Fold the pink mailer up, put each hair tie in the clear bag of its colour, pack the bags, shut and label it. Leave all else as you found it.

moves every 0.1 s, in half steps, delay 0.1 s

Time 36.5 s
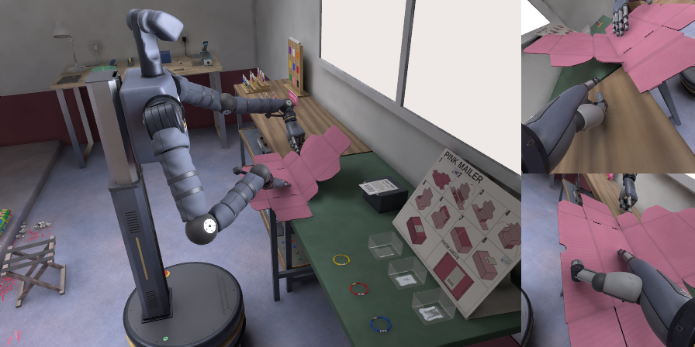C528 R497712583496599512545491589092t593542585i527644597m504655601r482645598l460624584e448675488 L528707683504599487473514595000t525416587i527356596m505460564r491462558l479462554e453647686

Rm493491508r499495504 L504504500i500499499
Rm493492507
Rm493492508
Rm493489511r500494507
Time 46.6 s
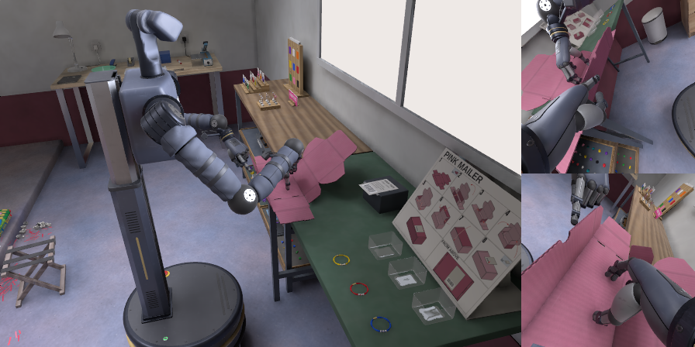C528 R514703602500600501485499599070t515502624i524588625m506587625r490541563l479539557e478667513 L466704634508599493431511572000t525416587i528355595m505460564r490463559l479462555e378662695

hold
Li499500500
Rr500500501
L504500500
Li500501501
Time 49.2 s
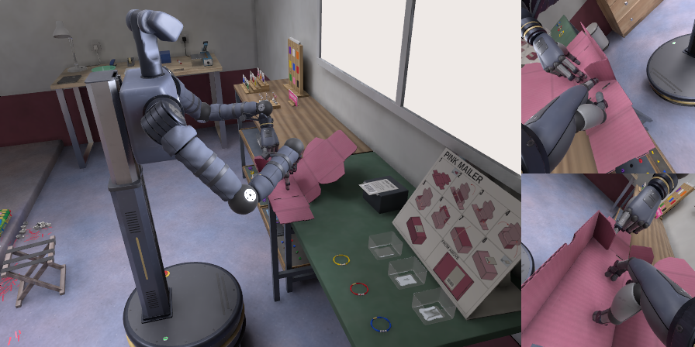C528 R514703602500600501485499599070t515502624i524588625m506587625r490541565l478539558e478667514 L497701649499599514492486599000t525416587i525359600m505460564r490463559l479462555e427659695

R499530494 L499504452514528501500i513497494
R499512494 L501490478503512501500i509496494
R498490492 L511470507488492500500i500495494
R492464486500504500500t500503500 L514452527484486500500i490494493
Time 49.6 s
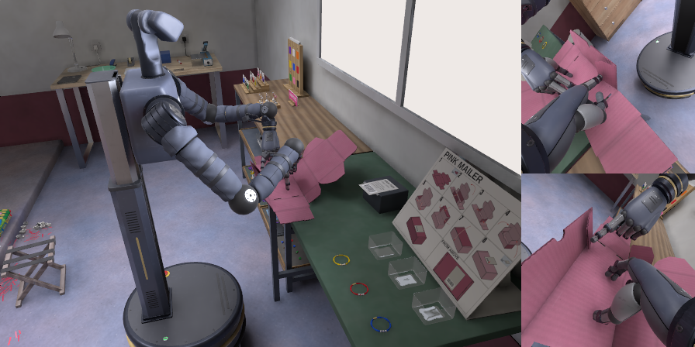C528 R514703601499600500485500599069t515505625i524589626m506589625r490541565l478539558e478667513 L498698643501599516501484599000t525416587i536357596m505460564r490463559l479462555e432659693

R487438478500508500500t500499500i500501500m500501500r500499501l501500501 L511442531486486499500i487494493
R478428464500512500500t500499500 L509440515488486500500i492497496
R477426453501516502500r500500501 L511444496490486499500i499500500
R479438450500520504500l500500501 L513446467492486498500i502503504
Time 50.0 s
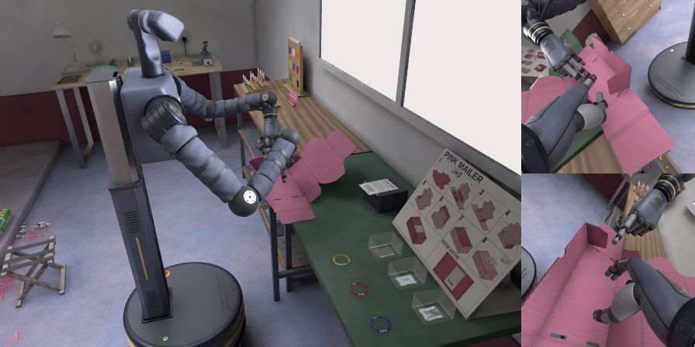C528 R510688594500600501494499600070t515504625i524589626m506589625r490540566l479539559e478665505 L500685646500600507490493599000t525416587i525352592m505460564r490463559l479462555e432656696

R485452451501522509500 L511446444493486500500i502504505
R491468450501524513500 L510446436493486500500
R499482447502526515500 L509450437492486498500
R503492447503528517500 L505470457
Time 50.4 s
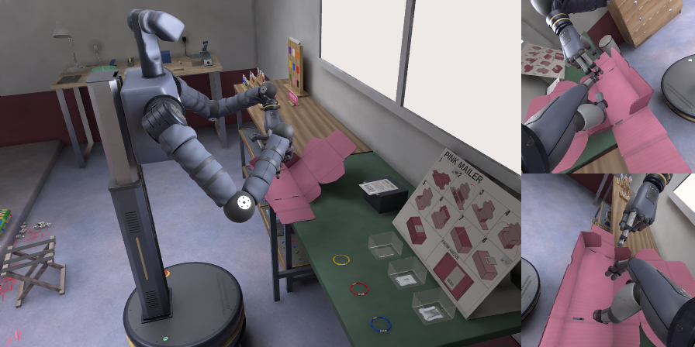C528 R507680583492600503512498599070t515504625i524589626m506589625r490540566l479539560e474663494 L502674633500600501480499598000t525416587i527356597m505460564r490463559l479462555e438656692

R501496448504528519500
R501496448504528519500 L499500498
R501496448504528519500
R503498447504528519500e465496461 L500500500500498500500
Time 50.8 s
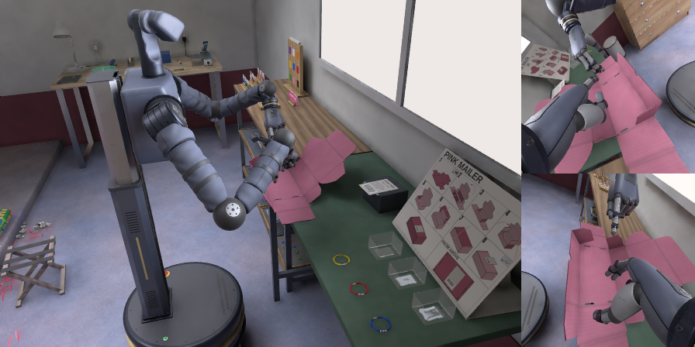C528 R507679571479597509534498594070t515504625i524589626m506589625r490540566l479539560e467662484 L502672631500600500479500598000t525416587i527356597m505460564r490463559l479462555e439656691

R504498449504528519500e467496464
R501498467503518512500 L500502500500500500500
hold
R500500500
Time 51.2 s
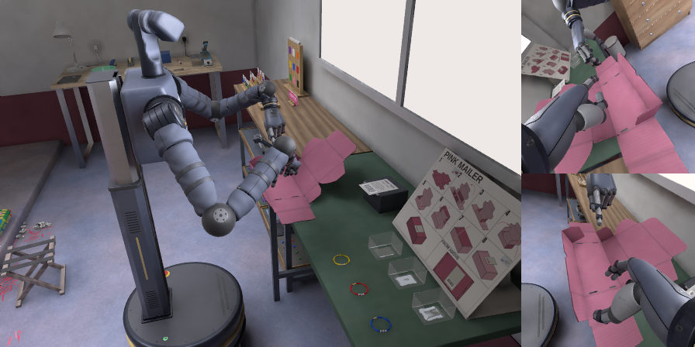C528 R507678564472595515546499589070t515504625i524589626m506589625r490540566l479539560e462661479 L503672631500600500478500598000t525416587i527356597m505460564r490463559l479462555e439656691

hold
hold
hold
L497498499
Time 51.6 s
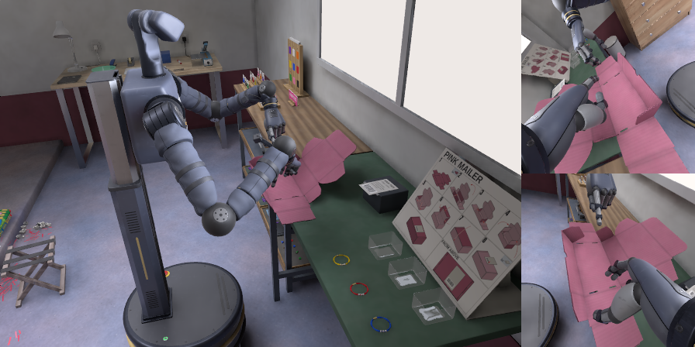C528 R507678564472595515546499589070t515504625i524589626m506589625r490540566l479539560e462661479 L503672631500600500478500598000t525416587i527356597m505460564r490463559l479462555e439656691

L497498499
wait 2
Lt500501501i500501501
Lt497514518i498504503m500499511r500500504l500500501
Lt494555539i496508507m500482538r499496528l501502513
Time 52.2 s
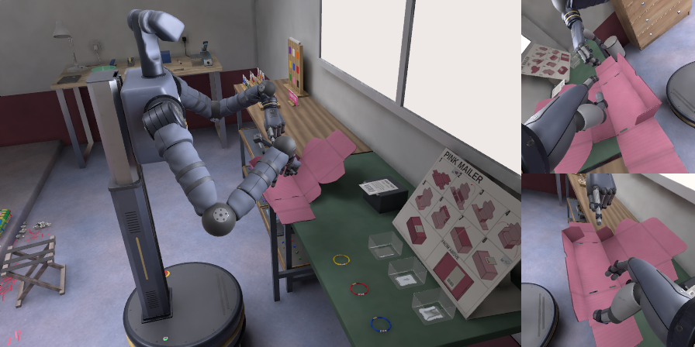C528 R507678564472595515546500589070t515504625i524589626m506589625r490540566l479539560e462661479 L502672631500600500478500598000t525416588i527357597m505460564r490463559l479462555e438656691

Lt493597529i495511508m499444550r497464554l498488540
Lt494602504i496510507m499416533r494420546l493447548
Lt496568487m499426507r498417521l491411515
Lt498535483l494427493
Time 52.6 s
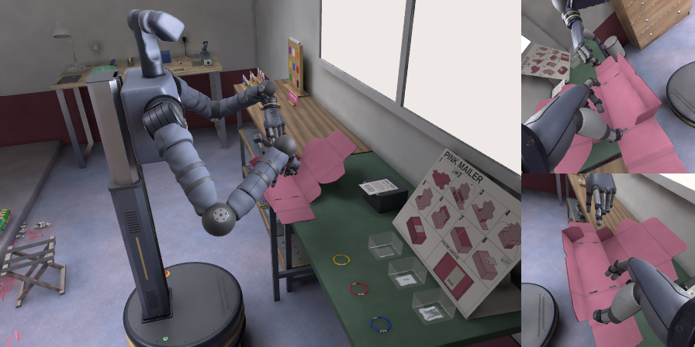C528 R507678564472595515546500589070t515504625i524589626m506589625r490540566l479539560e462661479 L502672631500600500478500598096t518514620i521369606m504396617r486412617l475435605e438656691

Lm500485494r502479492l497465482
Lt499509493r501488493l499491491
Ll499494494
Lt500501498
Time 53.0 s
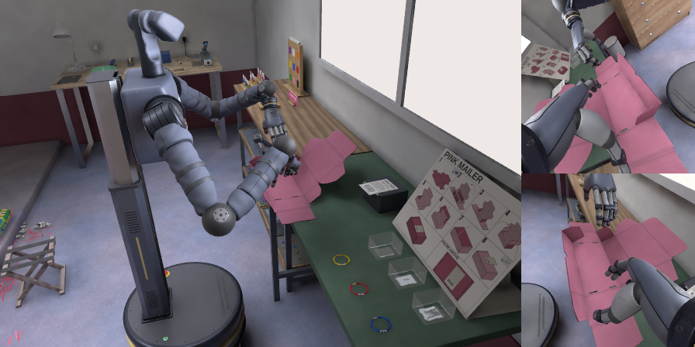C528 R507678564472595515546500589070t515504625i524589626m506589625r490540566l479539560e462661479 L502672631500600500478500598096t517536609i521370607m504370609r487372606l470378587e438656691

Lt499497501i500502502m500503502r500501501l501502502
R497504495501506502500 L499504491t499490507i500510508m500511508r500511509l502509510
R495512487505516504500 L500508481t499488509i500512510m500513510r500512510l502511511
R491516482507522508500 L502510476500498500500t499489507i500512509m500512509r500512509l501512510
